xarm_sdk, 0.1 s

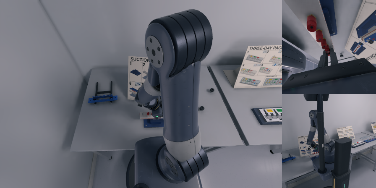R 306 1 103, 0 -57 -82, 100 0 0, 11. Base. Head -2 56. Camera 11 151 744, 56 -2 -83, -3 -100 0
arm.set_servo_cartesian([305.7, 1.5, 103.0, 179.8, 34.5, 89.7])
arm.set_gripper_position(85)
base.move(0.0, 0.0, 0.0)
head.move(-1.9, 56.0)

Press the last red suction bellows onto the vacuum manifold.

arm.set_servo_cartesian([305.9, 2.3, 101.6, 179.8, 33.7, 89.7])
arm.set_gripper_position(170)
base.move(-0.1, 0.1, 0.0)
